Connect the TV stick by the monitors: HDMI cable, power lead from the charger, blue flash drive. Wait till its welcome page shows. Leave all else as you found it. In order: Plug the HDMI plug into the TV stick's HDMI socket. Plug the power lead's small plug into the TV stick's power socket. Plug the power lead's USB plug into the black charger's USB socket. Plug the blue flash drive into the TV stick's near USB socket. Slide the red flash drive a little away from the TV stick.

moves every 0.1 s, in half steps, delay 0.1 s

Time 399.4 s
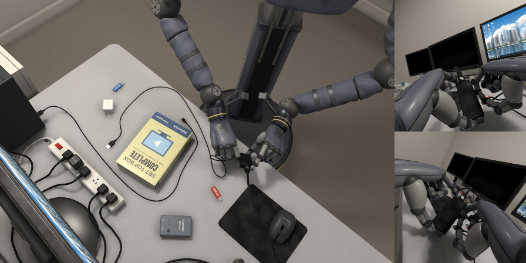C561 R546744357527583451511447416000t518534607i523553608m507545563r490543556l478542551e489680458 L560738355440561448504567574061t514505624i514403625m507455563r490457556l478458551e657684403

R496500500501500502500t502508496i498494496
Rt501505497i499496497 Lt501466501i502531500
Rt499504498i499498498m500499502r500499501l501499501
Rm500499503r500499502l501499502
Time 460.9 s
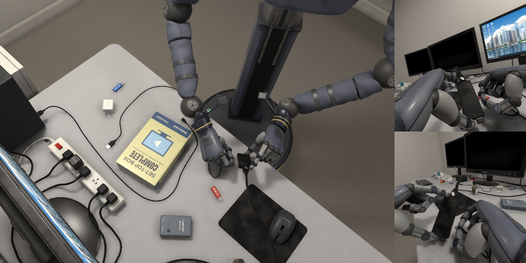C561 R547746356568570477495473404001t518534607i519554609m507545563r490543556l478542551e498684459 L559738355439560448504567574061t515505624i515403625m507455563r490457556l478458551e657684404

Rr500498503
Rm500499503l501499502
Rt501504498r500499502l500499502
R504498502
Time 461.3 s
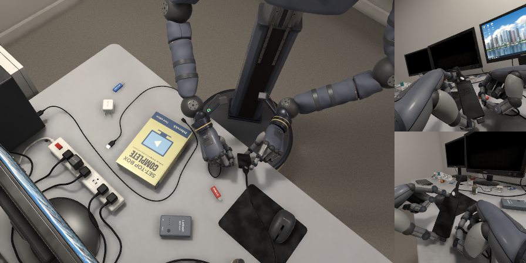C561 R547746357568570477495473404000t518534607i519554608m507544566r490541559l479540554e498684459 L559738355439560449504567574061t515505624i515403625m507455563r490457556l478458551e657684404

R508498505
R507498503
hold
hold
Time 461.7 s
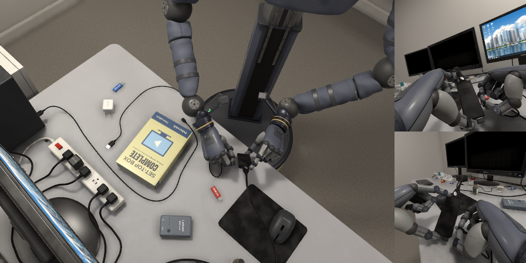C561 R548746357568570477495473404000t518534607i519554608m507544567r490541560l478540555e498684459 L559738355439560448504567574061t515505624i515403625m507455563r490457556l478458551e657684404

hold
R503500501
hold
R504500500
R504500500
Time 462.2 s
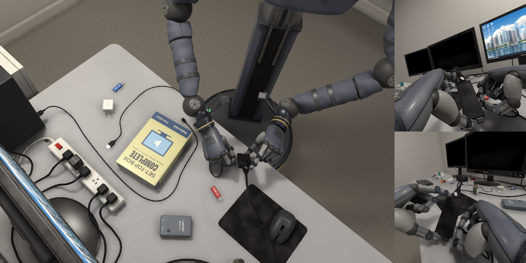C561 R548746357568570477495472404000t518534607i519554608m507544567r490541560l478540555e498684459 L559738355439560448504567574061t515505624i515403625m507455563r490457556l478458551e657684404

hold
R504498500
hold
R503500501
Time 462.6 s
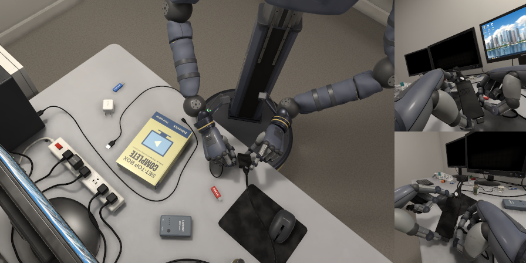C561 R549746357568570477495472404000t518534607i519554608m507544567r490541560l478540555e498684459 L560738355439561448504567574061t514505624i515403625m507455563r490457556l478458551e657684404

Rt501505498
Rt501505497i501496498r500501499l501501499
Rt501506497m500501499r500501498 L498500501499498498500t504467501
Rt501507497i501495498m500501498l500501498 L496496505496490490500
R501500502m500500497r500501497l500501498 L494492509491482482500e480510517
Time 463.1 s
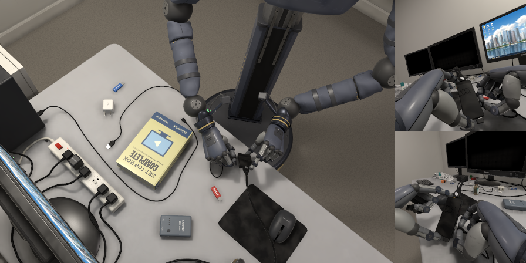C561 R549746357568570477495472404000t518534607i519554608m507544567r490542559l479541554e499684459 L560738355440561448504567574061t514505624i515403625m507455563r490457556l478458551e657684404

Rm500500497 L493490511489478479500e472512520
Rl500501498 L490490511491478478500
L490492511491478478500
L490492511491478478500
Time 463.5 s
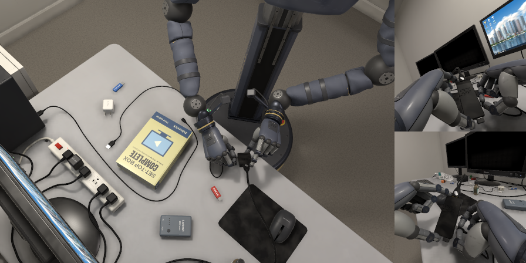C561 R549746357568570477495472404000t518534607i519554609m507545563r490543557l478542551e498684459 L559736357460565436505572570061t515505624i515403625m507455563r490457556l478458551e650687410

L491492508491480478500
R502502503 L490494506491482478500
L490494506493486481500
L492494505495490484500
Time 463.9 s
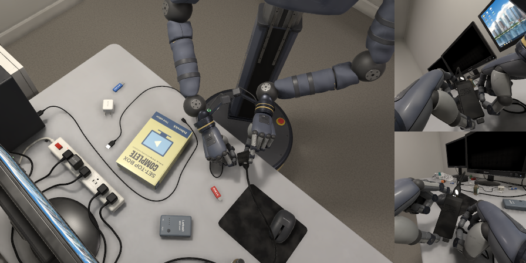C561 R549746357568570477495472404000t518535607i519555609m507545563r490543556l478542551e499684459 L558735358480566427508575566061t514505624i515403625m507455563r490457556l478458551e642689414

R503500501 L496498500496494490500
hold
hold
hold
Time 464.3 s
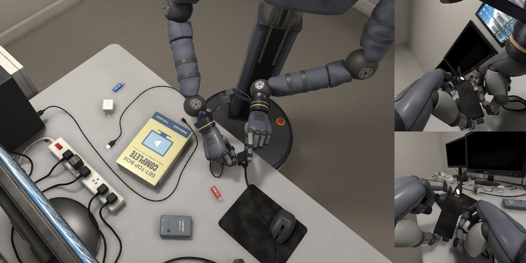C561 R549746357568570477495473404000t518535607i519555609m507545563r490543556l478542551e499684459 L557735359487566426510575565061t514505624i515403625m507455563r490457556l478458551e640689415

hold
R501500502 L499498498501498502500
hold
R501502502 L498498501497500499500
L498498501493504500500
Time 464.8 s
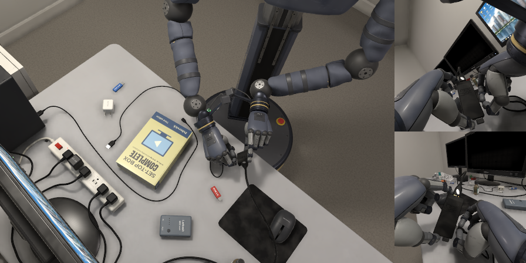C561 R549746357568570477495472404000t518535607i519555609m507545563r490543556l478542551e499684459 L557735359487566426509575566061t514505624i515403625m507455563r490457556l478458551e640689415

L499498498496504498500
L500498496502500499500
hold
L499498498500500500500
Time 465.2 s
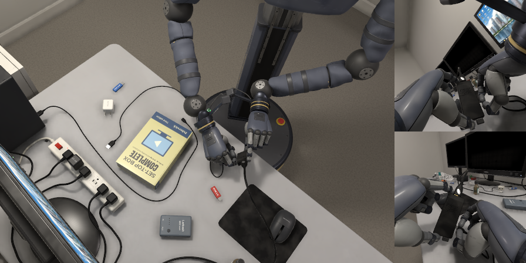C561 R549746357568570477495473404000t518535607i519555609m507545563r490543556l478542551e499684459 L557735358487566426511575565061t514505624i515403625m507455563r490457556l478458551e640689415

L500498500500500500500
hold
hold
R499502503 L499500498501498502500t505466501i501531500
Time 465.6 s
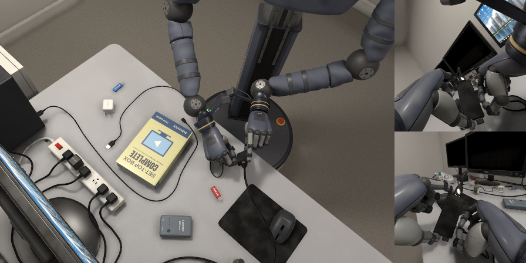C561 R549746357568570477495473404000t518535607i519555609m507545563r490543556l478542551e499684459 L557734359487566426511575566061t514505624i515403625m507455563r490457556l478458551e641689415

L499500498503496501500
L499498498502500499500
R504500502 L499498498498504497500
hold
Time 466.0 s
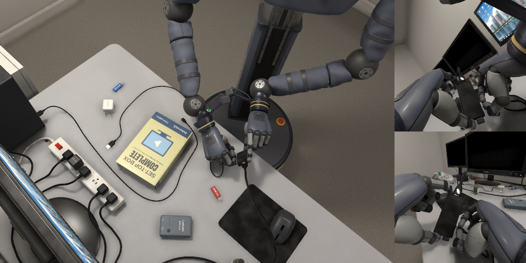C561 R549746358568570477495473404000t518535607i519555609m507545563r490543556l478542551e499684460 L557735359487568428512574567062t516506624i514404625m507455563r490457556l478458551e641689415

hold
R501500502 Lt502466501
hold
hold
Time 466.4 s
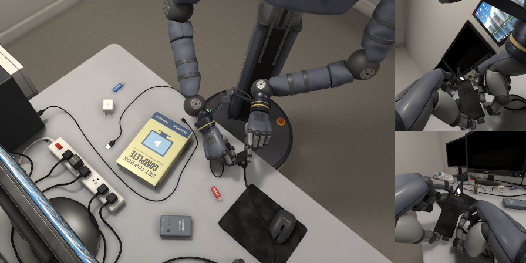C561 R549746358568570477495473404000t518535607i519555609m507545563r490543556l478542551e499684460 L557735358487567427513574566061t515506624i514404625m507455563r490457556l478458551e641689415

R502500499 L499496498500502500500
L498496497502504496500
R502498499 L497496495503504493500
L495496496505506492500
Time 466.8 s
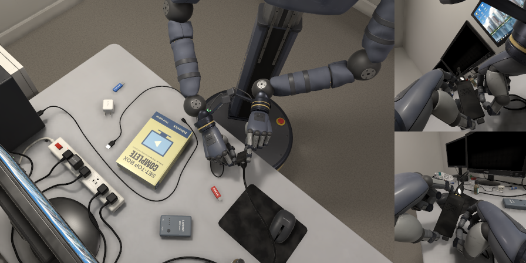C561 R549746358568570477495473404000t518535607i519555609m507545563r490543556l478542551e499684460 L557734358487569428516573567061t515506624i514404625m507455563r490457556l478458551e642689414

L496496498504506495500
R503498501 L498498497502504496500
hold
hold
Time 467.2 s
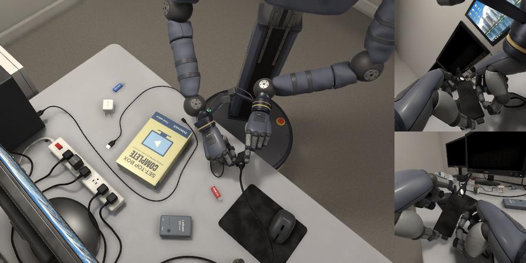C561 R549746358568570477495473404000t518535607i519555609m507545563r490543556l478542551e499684460 L556734358488571431522570568061t515506624i514404625m507455563r490457556l478458551e644689413

hold
R502498499 L499500498500498500500
L499500498503498501500
L500500500498500501500
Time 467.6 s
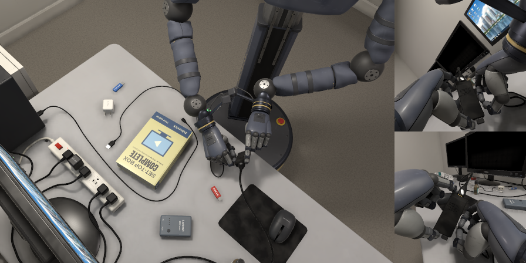C561 R549746357568570477495473404000t518535607i519555609m507545563r490543556l478542551e499684459 L556734357489572431521569569061t515506624i514403625m507455563r490457556l478458551e643689413

R502498499 L501500502496502500500
hold
L500500500500500500500
R500498500
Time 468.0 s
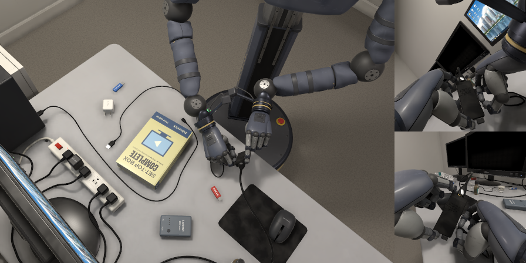C561 R549746357568570477495473404000t518535607i519555609m507545563r490543556l478542551e498684459 L556734358488571431522570568061t515505624i514403625m507455563r490457556l478458551e644689413

hold
hold
hold
R502498499 L497500499501498502500t501466501
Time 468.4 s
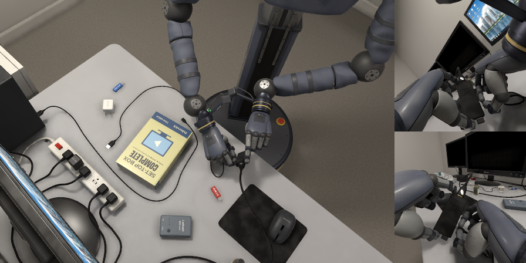C561 R549746357568570477495472404000t518535607i519554609m507545563r490543556l478542551e498684459 L557734358488571431522570568061t515505624i514403625m507455563r490457556l478458551e644689413

L497500499503498501500
R499498498 L500500500500500500500
L501502502494502499500
L501502502496502500500
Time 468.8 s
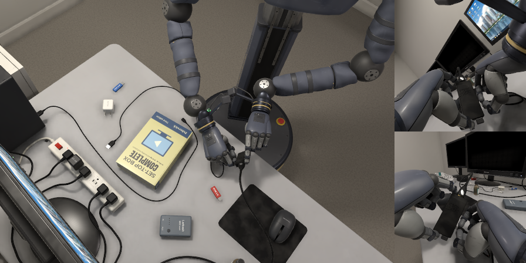C561 R549746357568570477496472404000t517534607i519554609m507545563r490543556l478542551e498684459 L556734357488571431522570568061t514505624i514403625m507455563r490457556l478458551e643689413

R501498497 L500500500501500502500
hold
R500498500
hold
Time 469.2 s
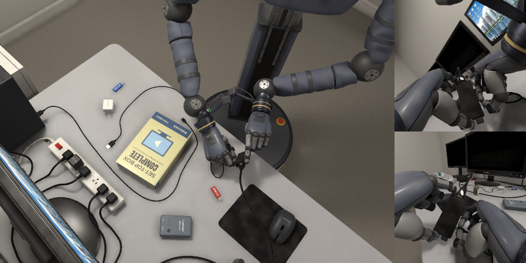C561 R549745357568570477495472404000t517534607i519554609m507545563r490543556l478542551e498684459 L556734357488571431521570568061t514505624i514403625m507455563r490457556l478458551e644689413

Rt501505497i501496498
Rt501504497i500497498m500500502r499500501l501499502
R500500500m500500503r500499502
R497502499t501504498m500500503r500499503l501499503
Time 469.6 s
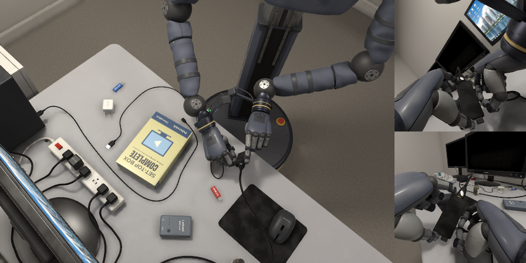C561 R549745357568570477495472404000t517534607i519554609m507544565r490542558l479541552e498684459 L556734358488571431522570568061t514505624i514403625m507455563r490457556l478458551e644689413

R494504499m500500503l500499502
R490506499
R483504492498500501500
R471494480495500508500
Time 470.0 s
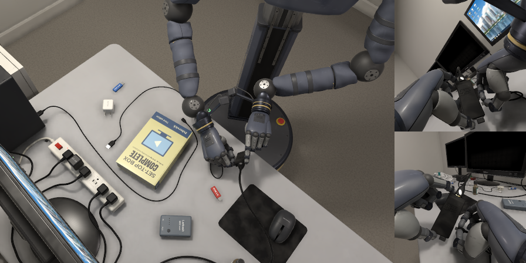C561 R547746356568570476495472404000t518534607i519554609m507544567r490542560l478540554e499685459 L556734358488571431521570568061t515505624i514403625m507455563r490457556l478458551e644689413

R461484468492500514500e476490480 L502496499500502504500
R458482463491500515500e475490478 L505488497504508514500
R462482458489500516500e482494476 L508482495505514523500
R472486451487500520500e491498470 L512478493506516529500
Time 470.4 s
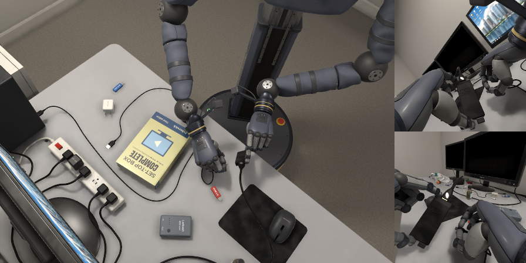C561 R539743349561574472498466406000t518534607i519554609m507544568r490542560l478540554e495683455 L556732357480572433519570569061t515505624i514403625m507455563r490457556l478458551e646688412

R483490447485500521500e502502466 L512478493506518529500
R494494442485500521500e513506461 L509480492506518529500
R503498441484500524500e524510459 L509480492506516529500
R511504441483500525500 L509480492506516529500
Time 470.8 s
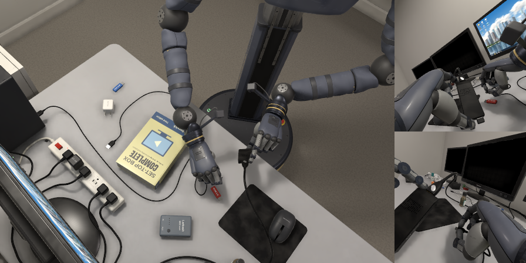C561 R536742335547580463506455411000t518534607i519554609m507544568r490542560l478540554e497684446 L558727356454567442512569571061t515505624i514403625m507455563r490457556l478458551e659685406

R514508447484500524500 L509478492506518529500
R516510457488500522500 L511480491506518529500
R511508469489500516500 L509482492506516529500
R506506487494502509500 L507484493506514525500
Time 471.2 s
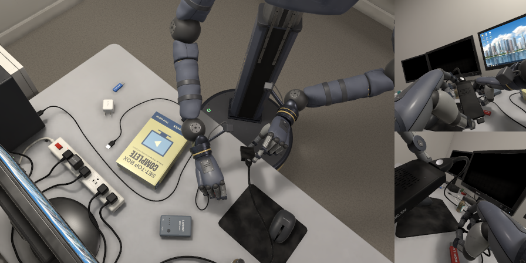C561 R538744326535582455513448415000t518534607i519554609m507544568r490542560l478540554e505687440 L559723354435559452507568573061t515505624i514403625m507455563r490457556l478458551e665682403

L505488497503510517500e513486480
R498498501 L502492499501504509500
hold
hold
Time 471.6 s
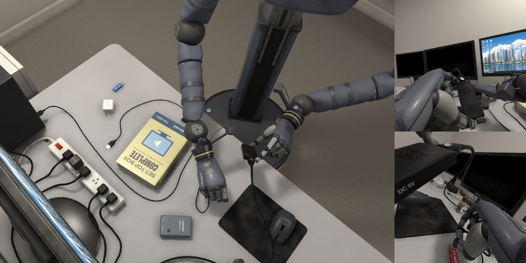C561 R538744325533582454514447416000t518534607i519554609m507544568r490542560l478540554e508687439 L559721354427553457504567575061t515505624i514403625m507455563r490457556l478458551e668679400

hold
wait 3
Re490504499 Le503504501
Lt500467500i503532500
Re483506499 Le506508499
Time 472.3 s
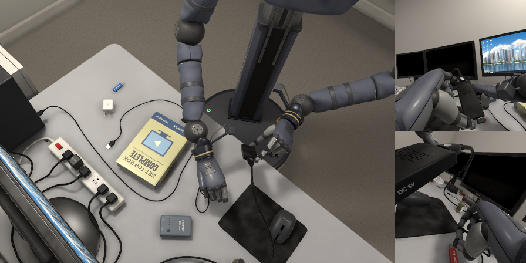C561 R538744325533582454514447416000t518534607i519554609m507544568r490542560l478540554e507688439 L559721354427553457504567574061t515505624i514403625m507455563r490457556l478458551e668680400

Re478506499
Re476506499 Le506512499
Re476506499 Le507512500
Re472504496 Le507512500
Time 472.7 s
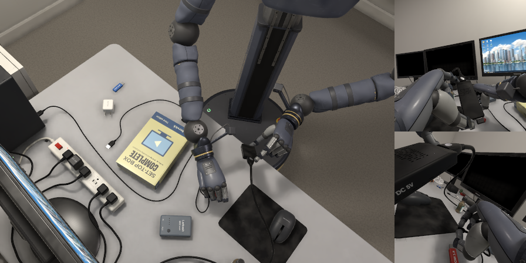C561 R538744325533582454514447416000t518534607i519554609m507544568r490542560l478540554e502689439 L559721354427553457504567574061t514505624i515403625m507455563r490457556l478458551e669682399

Re465502493 Le508512497
R500498500e458498489 L500498500e508514497
R502498499500498500500e447490479 Le508516497
Re439482470 Lt502467501e506516499
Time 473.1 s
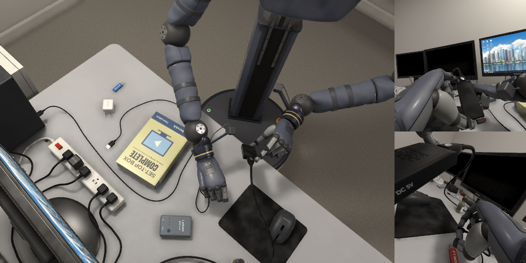C561 R538744325533582454514447416000t518534607i519554609m507544568r490542560l478540554e493689436 L560721354427553457504567574061t514505624i515403625m507455563r490457556l478458551e671686399

Re442478468 Le506516499
R498500501e452482473 Le506516499
Rr500500501e465488477 Le508516497
Re472494482 Le508516497
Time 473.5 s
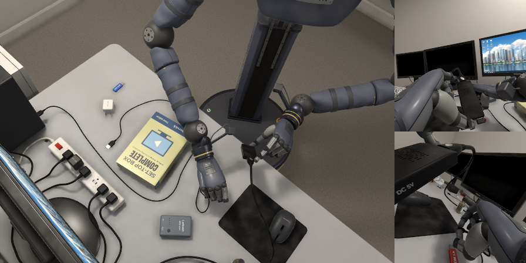C561 R538744325533582454514447416000t518534607i519554609m507544568r490542560l478540554e482685430 L559721354427553457504567574061t514505624i515403625m507455563r490457556l478458551e672689399

Re477498486 Le506516499
Re481500488 Le505516497
Re482500490 Le505514497
Re485500491 Le505514497
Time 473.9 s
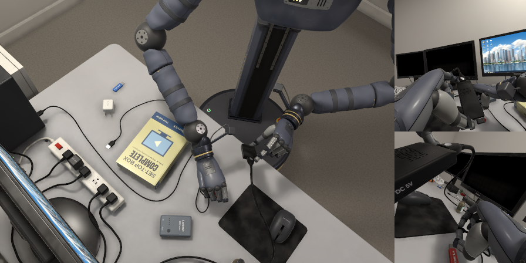C561 R538744325533582454514447416000t518534607i519554609m507544568r490542560l478540554e478685427 L559721354427553457504567574061t514505624i515403625m507455563r490457556l478458551e673693398

Re486502492 Le504514500
Re489502493 Le504512500
Re489502493 Le503512498
L500500500t503467501i501532500
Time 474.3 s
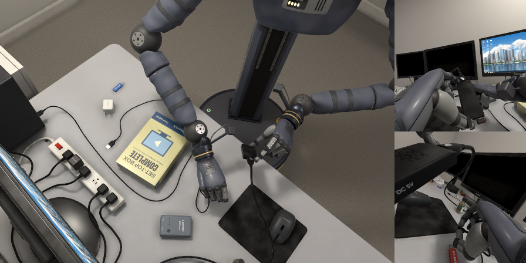C561 R538744325533582454515447416000t518534607i519554609m507544568r490542560l478540554e476685426 L559721354427553457504567575061t514505624i515403625m507455563r490457556l478458551e674695398

Re492502495 Le503508498
hold
Re493502497 Le502508499
hold
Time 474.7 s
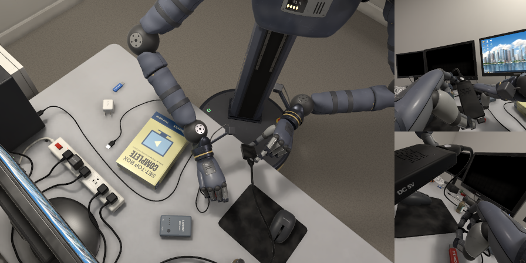C561 R538744325533582454515447416000t518534607i519554609m507544568r490542560l478540554e474685425 L559721354427553457504567575061t516505624i514403625m507455563r490457556l478458551e674697397

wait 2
Lt500467500
hold
R500502500
hold
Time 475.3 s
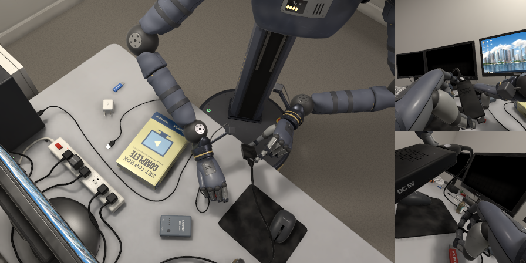C561 R538744325533582454515447416000t518534607i519554609m507544568r490542560l478540554e474686425 L559721354427553457504567574061t516505624i514403625m507455563r490457556l478458551e674697397

hold
Lt499467500
Re503510508
Re510522520
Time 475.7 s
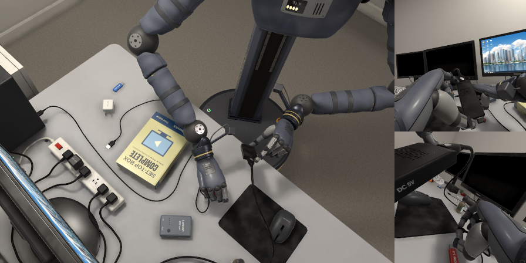C561 R538744325533582454515447416000t518534607i519554609m507544568r490542560l478540554e474686426 L559721354427553457504567574061t515505624i514403625m507455563r490457556l478458551e674697397

Re515524524
Re517522523
Re517522520
Re516520518
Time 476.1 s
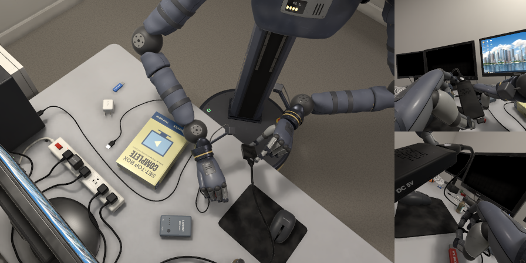C561 R538744325533582454515447416000t518534607i519554609m507544568r490542560l478540554e477691430 L559721354427553457504567574061t515505624i514403625m507455563r490457556l478458551e674697397

Re515518517
hold
Re508510509
hold
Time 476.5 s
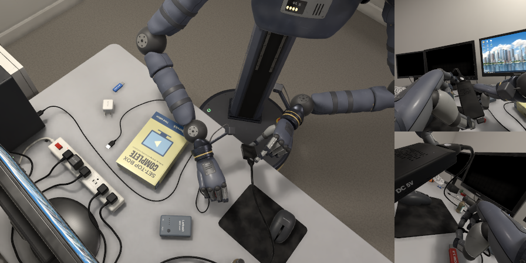C561 R538744325533582454514447416000t518534607i519554609m507544568r490542560l478540554e480694433 L559721354427553457504567574061t515505624i514403625m507455563r490457556l478458551e674698397

R501500502
hold
hold
L514520510513498499500
L525538517527494497500
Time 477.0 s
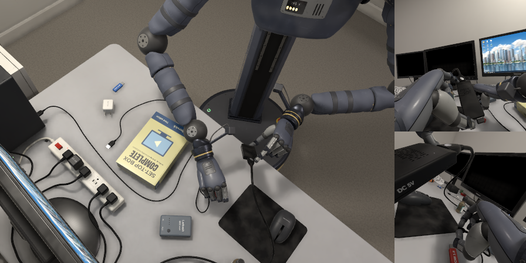C561 R538744325533582454515447416000t518534607i519554609m507544568r490542560l478540554e480695433 L560721354427553457504566575061t515505624i514403625m507455563r490457556l478458551e675698398

L523544518531492497500t499467501
L516542514533490496500
L503540505536490497500e492502498
L491536501536490497500e481504488
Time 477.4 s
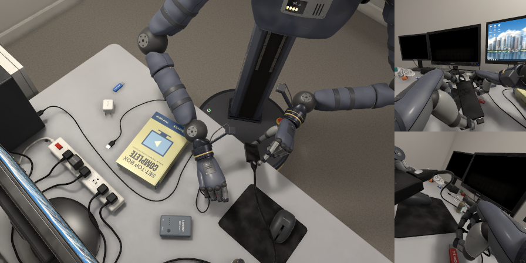C561 R538744325533582454515447416000t518534607i519554609m507544568r490542560l478540554e480695433 L564730357430563466501548588061t513505624i514403625m507455563r490457556l478458551e677698401

L483532496534492498500e473506486
L481532496534492498500e470506486
L478532495535490495500t503467501e466504484
L478534495535492495500e463506483
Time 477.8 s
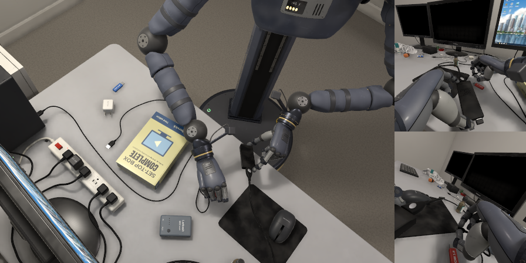C561 R538744325533582454515447416000t518534607i519554609m507544568r490542560l478540554e480695433 L561738357433572480495523597061t513505624i515403625m507455563r490457556l478458551e672699398

L477542493528494496500e465506486
L477546493519494497500e464508492
L480542494511496498500
L485532495
